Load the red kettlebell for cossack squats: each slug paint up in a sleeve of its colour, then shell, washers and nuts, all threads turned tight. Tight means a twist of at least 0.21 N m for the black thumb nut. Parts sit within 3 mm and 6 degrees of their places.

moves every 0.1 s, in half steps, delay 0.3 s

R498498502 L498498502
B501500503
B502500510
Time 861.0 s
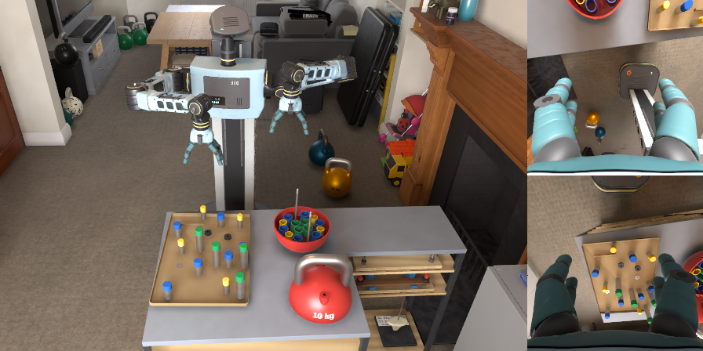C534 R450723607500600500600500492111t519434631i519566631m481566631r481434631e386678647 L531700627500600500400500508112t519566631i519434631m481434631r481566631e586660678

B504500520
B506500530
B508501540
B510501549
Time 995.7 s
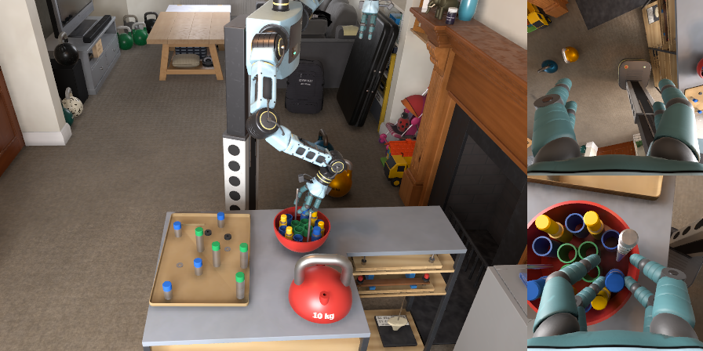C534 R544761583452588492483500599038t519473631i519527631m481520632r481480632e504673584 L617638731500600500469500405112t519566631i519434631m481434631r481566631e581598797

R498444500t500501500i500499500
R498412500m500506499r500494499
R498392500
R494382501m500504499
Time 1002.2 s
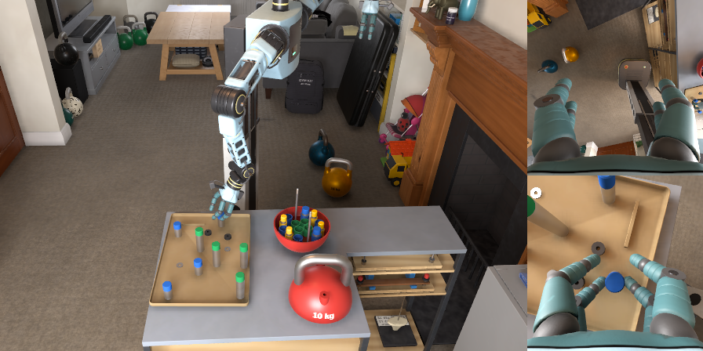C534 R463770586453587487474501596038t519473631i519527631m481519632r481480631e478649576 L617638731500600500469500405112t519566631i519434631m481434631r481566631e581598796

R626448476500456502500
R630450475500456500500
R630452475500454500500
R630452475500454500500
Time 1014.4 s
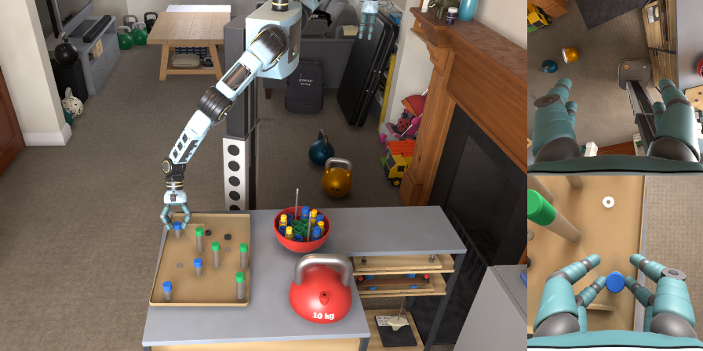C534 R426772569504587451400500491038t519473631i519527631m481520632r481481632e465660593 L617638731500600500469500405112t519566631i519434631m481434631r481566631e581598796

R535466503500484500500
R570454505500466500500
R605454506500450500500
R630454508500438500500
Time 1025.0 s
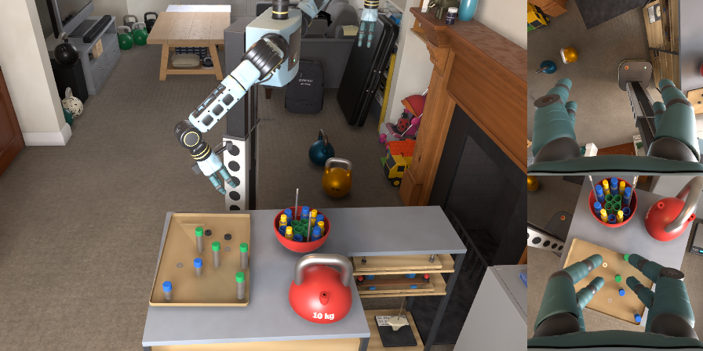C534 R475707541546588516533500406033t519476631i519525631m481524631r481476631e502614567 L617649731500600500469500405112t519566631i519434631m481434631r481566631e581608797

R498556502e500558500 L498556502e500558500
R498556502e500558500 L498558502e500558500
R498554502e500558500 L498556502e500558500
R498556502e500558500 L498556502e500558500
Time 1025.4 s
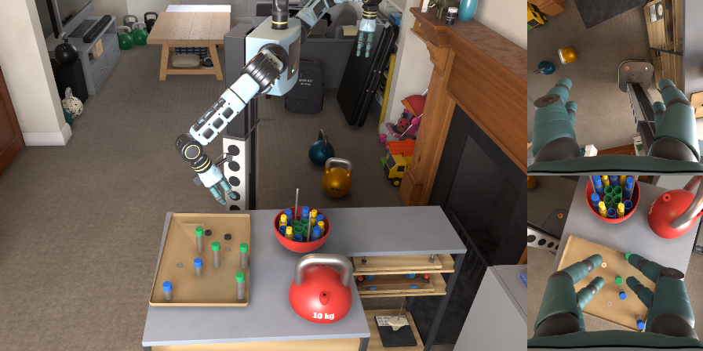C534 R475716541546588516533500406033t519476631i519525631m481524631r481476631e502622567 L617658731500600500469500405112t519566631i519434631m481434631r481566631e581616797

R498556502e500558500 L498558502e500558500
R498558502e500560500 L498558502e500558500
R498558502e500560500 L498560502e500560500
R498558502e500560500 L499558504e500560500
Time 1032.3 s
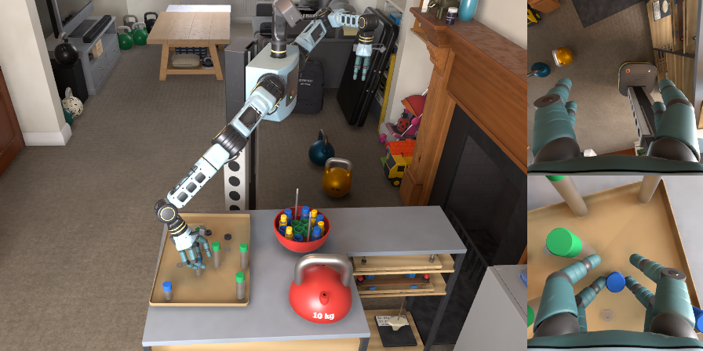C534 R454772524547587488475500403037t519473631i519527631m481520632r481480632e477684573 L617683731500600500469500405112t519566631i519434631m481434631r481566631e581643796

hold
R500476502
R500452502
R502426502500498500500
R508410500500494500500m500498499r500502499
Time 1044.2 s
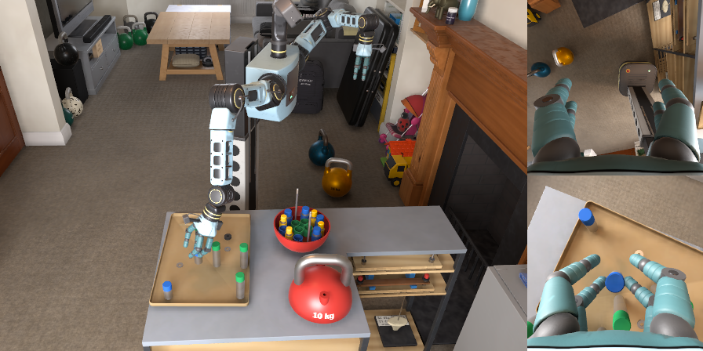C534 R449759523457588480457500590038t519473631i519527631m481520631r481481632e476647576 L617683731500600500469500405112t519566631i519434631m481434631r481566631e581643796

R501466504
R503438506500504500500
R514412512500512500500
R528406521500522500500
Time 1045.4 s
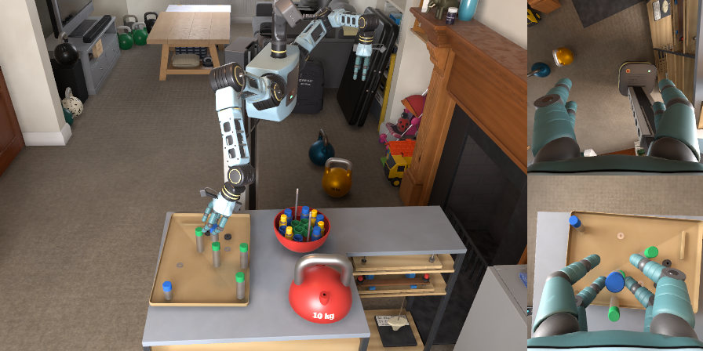C534 R467740534452588501503500600038t519473631i519527631m481520631r481481632e478635581 L617683731500600500469500405112t519566631i519434631m481434631r481566631e581643796

R628508573502592500500
R628508571502592500500
R628508571502590500500
R628508571502590498500e503530485
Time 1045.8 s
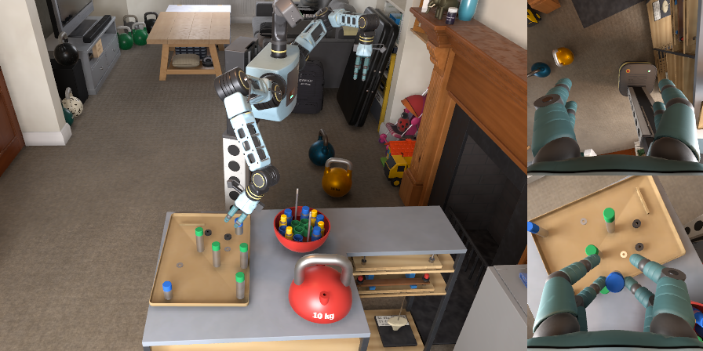C534 R485742544457588521544500590038t519473631i519527631m481520631r481481632e481638578 L617683731500600500469500405112t519566631i519434631m481434631r481566631e581643796

R627508569502590498500
R625510566502586498500
R597522551502568498500
R566534536502546500500
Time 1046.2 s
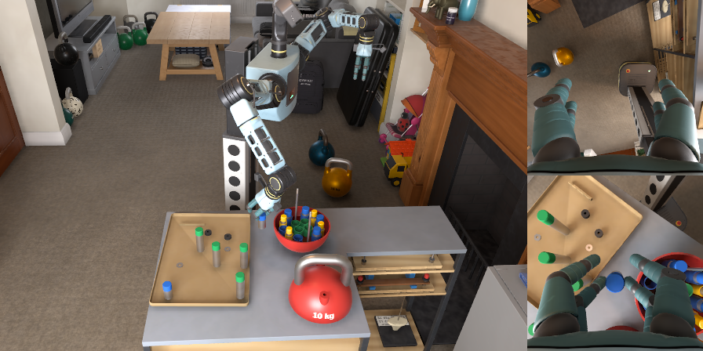C534 R506743556471587539581501558038t519473631i519527631m481520631r481481632e483642574 L617683731500600500469500405112t519566631i519434631m481434631r481566631e581643796

R534534520500526498500
R516524509
R505512503
R500506502
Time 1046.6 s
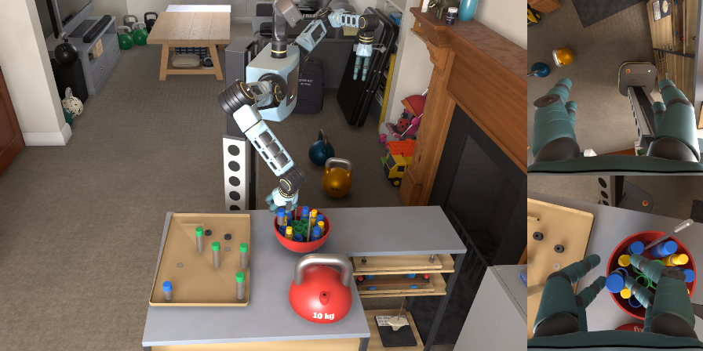C534 R523747565490587548598500520038t519473631i519527631m481520631r481481632e484647572 L617683731500600500469500405112t519566631i519434631m481434631r481566631e581643796

hold
R498500502500500500500
hold
hold
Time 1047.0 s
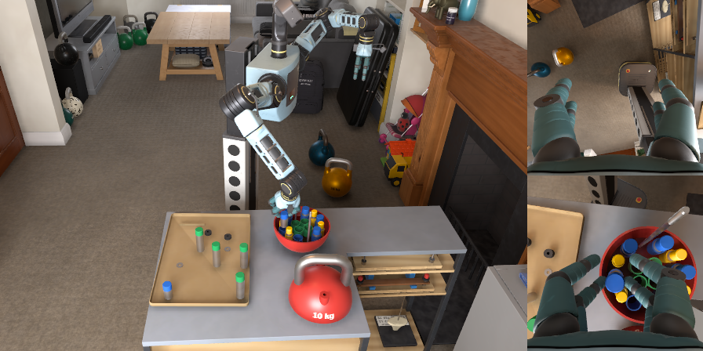C534 R525750565492587548599500517038t519473631i519527631m481520631r481481632e485648571 L617683731500600500469500405112t519566631i519434631m481434631r481566631e581643796

R498500500
R498502498
R498504498
hold
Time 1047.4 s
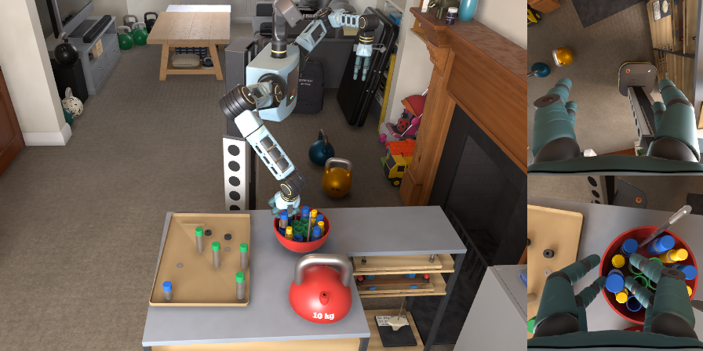C534 R525750565492587548599500517038t519473631i519527631m481520631r481481632e485649571 L617683731500600500469500405112t519566631i519434631m481434631r481566631e581643796

R500502500
hold
hold
hold
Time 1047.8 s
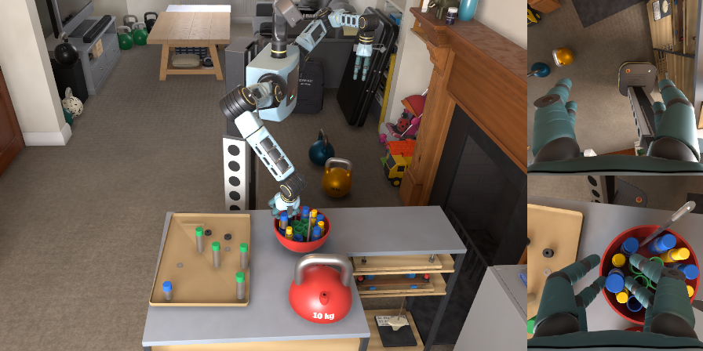C534 R524751565492587548599500517038t519473631i519527631m481520631r481481632e485649571 L617683731500600500469500405112t519566631i519434631m481434631r481566631e581643796

R498500500
R498506500
R498512500
R498518500
R498526500
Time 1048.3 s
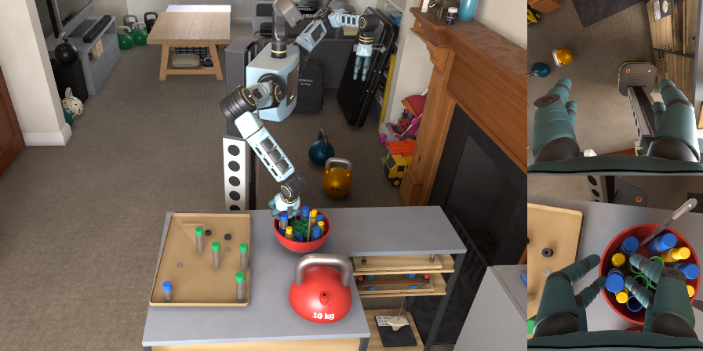C534 R525752565492587548599500517038t519473631i519527631m481520631r481481632e485650571 L617683731500600500469500405112t519566631i519434631m481434631r481566631e581643796

R498530502
R498534502
R498532502
R498524502
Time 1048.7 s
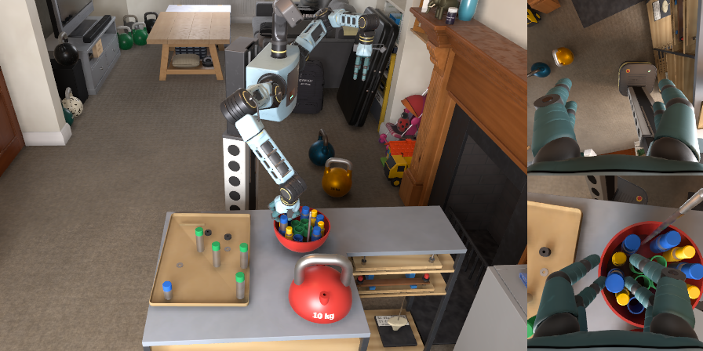C534 R525755565492587548599500517038t519473631i519527631m481520631r481481632e486652570 L617683731500600500469500405112t519566631i519434631m481434631r481566631e581643796

hold
hold
hold
hold
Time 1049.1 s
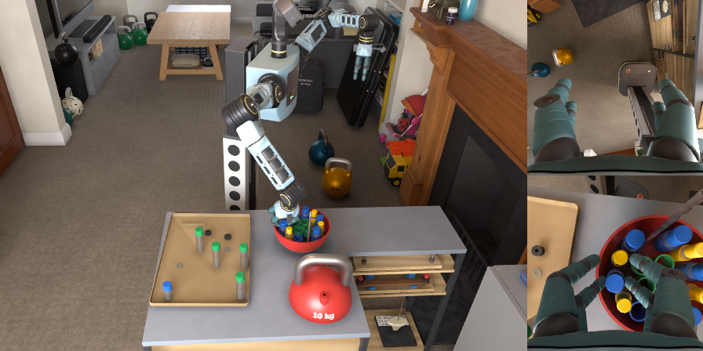C534 R525760565492587548599500517038t519473631i519527631m481520631r481481632e487656568 L617683731500600500469500405112t519566631i519434631m481434631r481566631e581643796

hold
Rm500499500r500501499
Rm500499500r500499500
Rt500502500i500498500m500501500
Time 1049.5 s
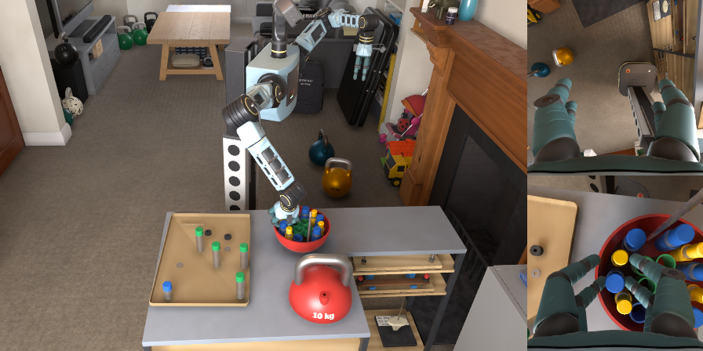C534 R525761565492587548599500517038t519473631i519527631m481520631r481481632e487656568 L617683731500600500469500405112t519566631i519434631m481434631r481566631e581643796

Rt500503500m500499500
R498488500r500501500
R498466500
R486442492m500498499
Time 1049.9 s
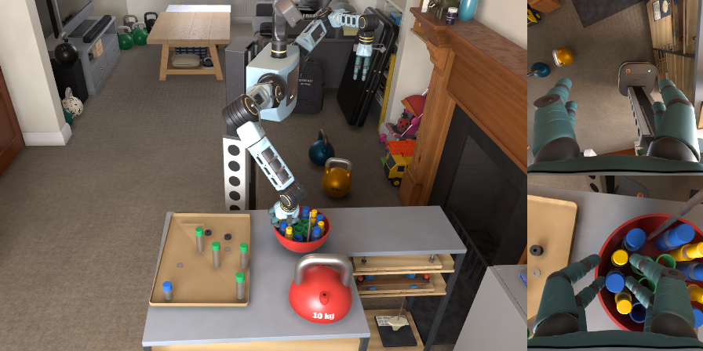C534 R525761565492587548599500517035t519474631i519526631m481522632r481479632e487656568 L617683731500600500469500405112t519566631i519434631m481434631r481566631e581643796

R465422478
R442416462m500499499r500499500
R423420449m500504500r500494499e473450530
R415426441i500499500r500495499
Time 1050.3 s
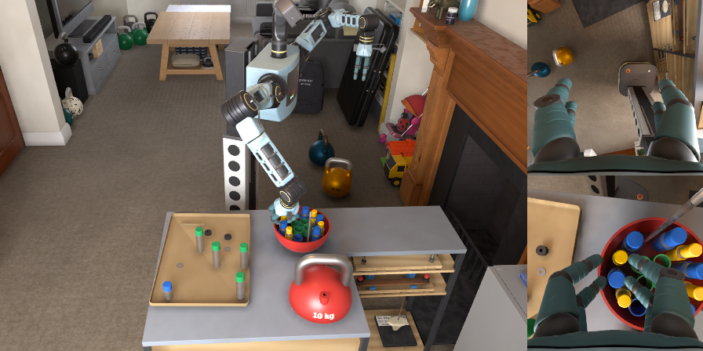C534 R523754563492588548599500517033t519476631i519525631m481520631r481480632e485650570 L617683731500600500469500405112t519566631i519434631m481434631r481566631e581643796

R409430438m500504500
R409430438
R409430438
R409432438
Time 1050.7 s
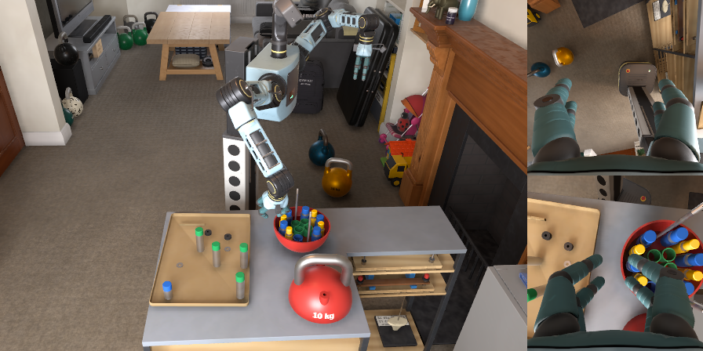C534 R510741554492588548599499517032t519476631i519525631m481524631r481475631e481643575 L617683731500600500469500405112t519566631i519434631m481434631r481566631e581643796

R409432438
R416438445
R430450454
R452464471
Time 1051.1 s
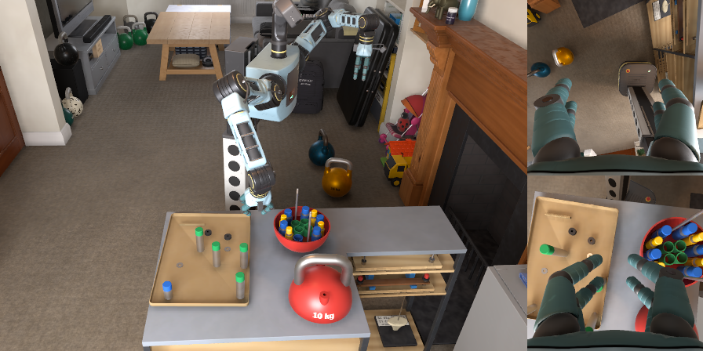C534 R498732545493587548599499517032t519476631i519525631m481525631r481475631e479640577 L617683731500600500469500405112t519566631i519434631m481434631r481566631e581643796

R473480485
hold
hold
hold
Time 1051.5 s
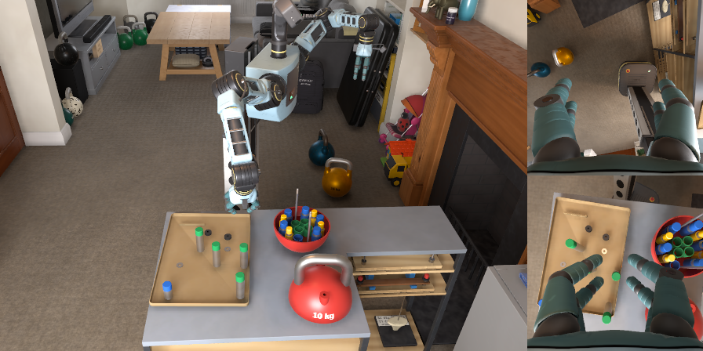C534 R487724538493587548599499517032t519476631i519525631m481525631r481475631e479639578 L617683731500600500469500405112t519566631i519434631m481434631r481566631e581643796

hold
R498502502 L498502502
R498512502e496516499 L498514502e500514500
R498528502e496534499 L498530502e500530500
R500546502e498550498 L498548502e500548500
R500562502e500560498 L498562502e500558502
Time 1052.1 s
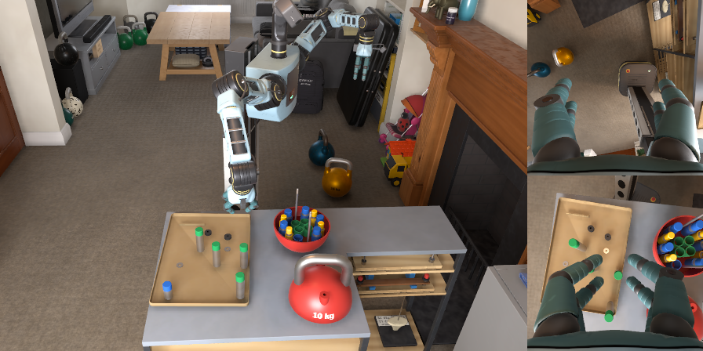C534 R486724538492587548599500517032t519476631i519525631m481525631r481475631e479640578 L617683731500600500469500405112t519566631i519434631m481434631r481566631e581643796

R500568502e501564496 L498568502e500562502
R498566502e501564496 L498566502e500562502
R498560502e500560498 L498560502e500560500
R498558502e500558500 L498558502e500560500
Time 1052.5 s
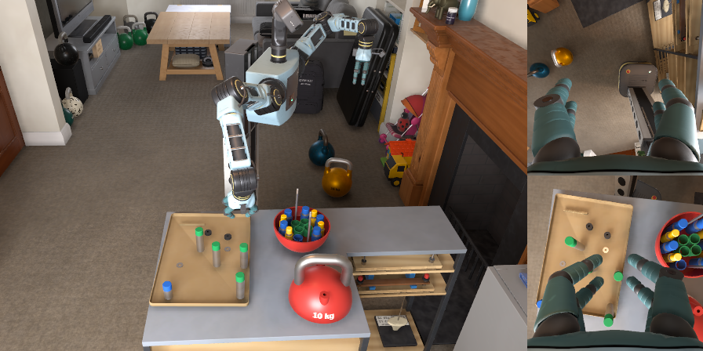C534 R486731538492587548599500517032t519476631i519525631m481525631r481475631e478649578 L617691731500600500469500405112t519566631i519434631m481434631r481566631e581652797

R498556502e500558500 L498556502e500558500
R498556502e500558500 L498558502e500560500
R498556502e500558500 L498558502e500558500
R498552502e500556500 L498554502e500556500
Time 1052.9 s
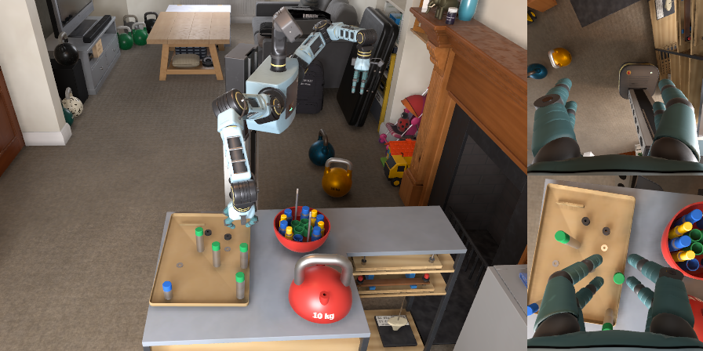C534 R486742538492587548599500517032t519476631i519525631m481525631r481475631e478658577 L617701731500600500469500405112t519566631i519434631m481434631r481566631e581661797

R498542502e498552502 L499544504e500552498
R498526502e498536502 L499528504e500536498
hold
L498504502
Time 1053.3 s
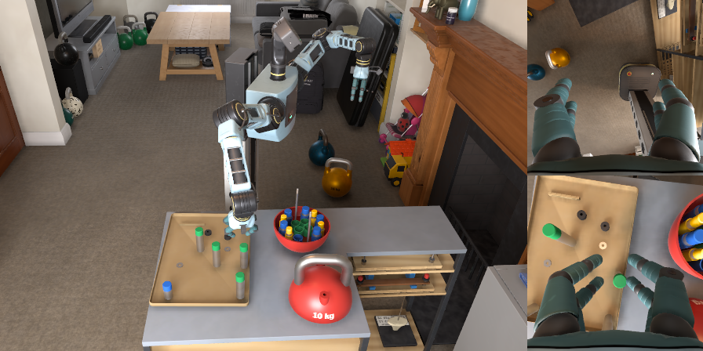C534 R486751538492587548599500517032t519476631i519525631m481525631r481475631e478667578 L617710731500600500469500405112t519566631i519434631m481434631r481566631e581670797

hold
hold
R489488496500492500500t500497500i500503500m500503500r500498500
R477478488500480500500
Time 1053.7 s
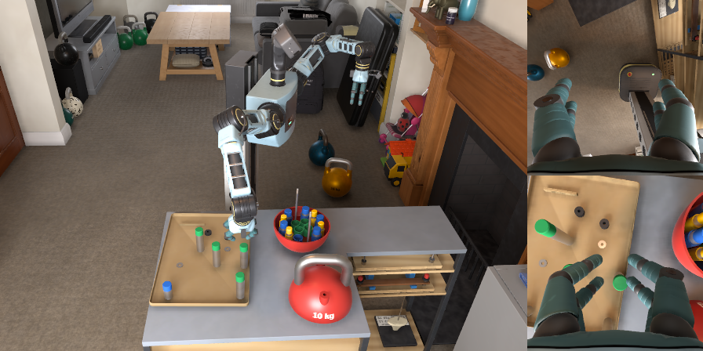C534 R486753538492587548599500517032t519476631i519525631m481525631r481475631e478669578 L617712731500600500469500405112t519566631i519434631m481434631r481566631e581673796

R454482474500456500500m500502500
R434496462500434500500i500501500
R420512452500418500500
R412518445500410500500
R410520444498408502500
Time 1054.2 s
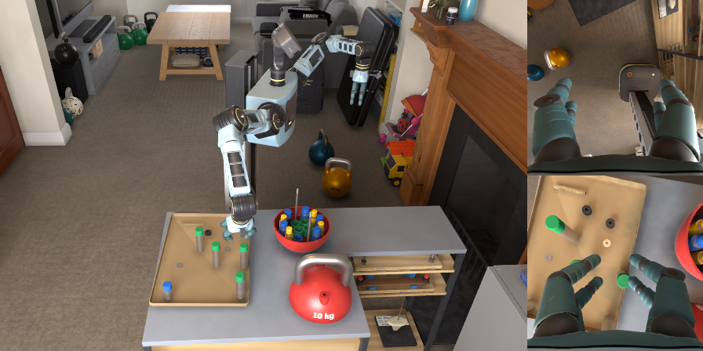C534 R482751535486587546595499530037t519473631i519527631m481527631r481473631e479670577 L617713731500600500469500405112t519566631i519434631m481434631r481566631e581673796

R408518444498408502500
R410518444498406502500
R410518442498406502500
R411518442498406500500
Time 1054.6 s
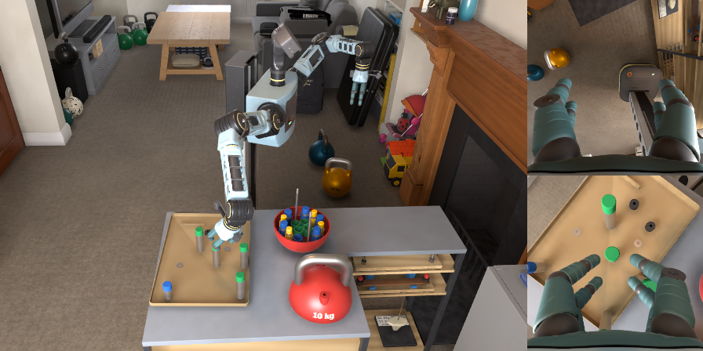C534 R468754526466588535571499571038t519473631i519527631m481527631r481473631e479673576 L617713731500600500469500405112t519566631i519434631m481434631r481566631e581673796

R411518440498406500500
R413518441498406500500e468506516
R413518441498406500500
R415518441498406500500
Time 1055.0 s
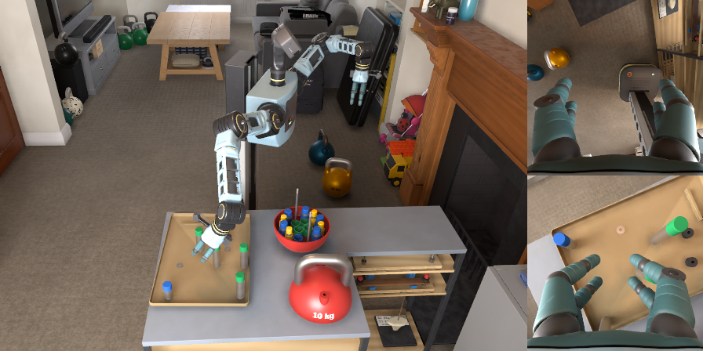C534 R454757516454588514527499596038t519473631i519527631m481527631r481473631e477673577 L617713731500600500469500405112t519566631i519434631m481434631r481566631e581673796

R415518441498406500500
R418518442498408500500
R422520446496412501500
R436526455496428501500
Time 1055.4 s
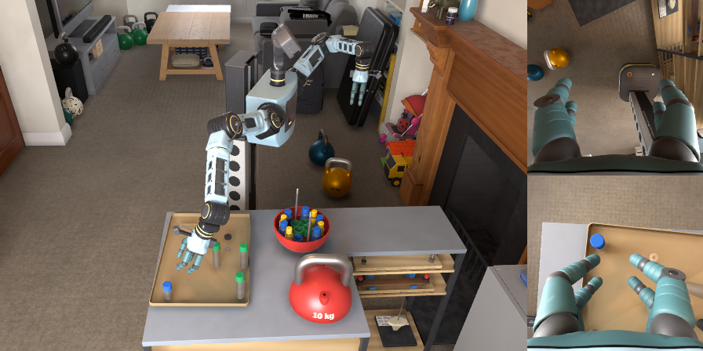C534 R442760507453588492483499598038t519473631i519527631m481527631r481473631e473675578 L617713731500600500469500405112t519566631i519434631m481434631r481566631e581673796

R455530468496448503500
R476526482498470502500
hold
hold
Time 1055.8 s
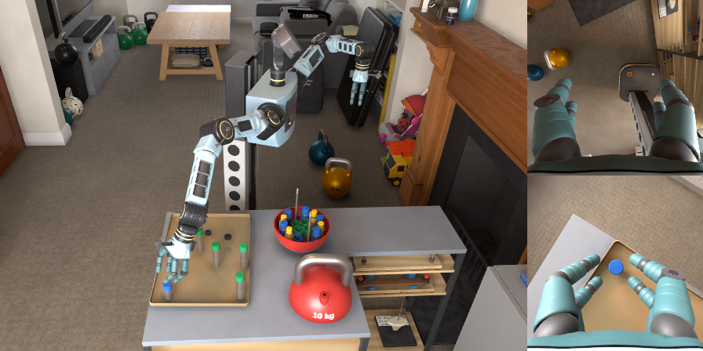C534 R429764497463588470436500577038t519473631i519527631m481527631r481473631e465684581 L617713731500600500469500405112t519566631i519434631m481434631r481566631e581673796

R498500502
R498498502
hold
R498504502
